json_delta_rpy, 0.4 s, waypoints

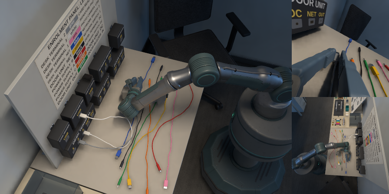R 652 205 23, 33 -88 -35, -91 -39 13, 14. Base. Camera 117 1003 1254, 30 -48 -82, -86 -52 -1

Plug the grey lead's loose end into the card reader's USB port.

{"arm": {"position": {"x": -34.4, "y": 37.6, "z": 50.0}, "rotation": {"roll": 0.9, "pitch": 4.3, "yaw": 10.1}, "grip": 0.00}, "base": {"forward": 0.1, "left": -0.5, "turn_left": 0.0}}
